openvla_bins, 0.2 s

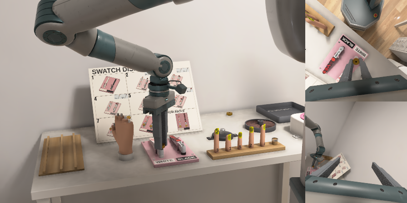R 514 -404 1173, -89 -1 45, 36 -62 70, 128. L 27 138 1175, 4 96 27, -50 25 -83, 24. Camera 498, -4 -96 -26

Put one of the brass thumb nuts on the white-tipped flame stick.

128 128 128 128 128 128 255 128 128 128 130 205 149 0
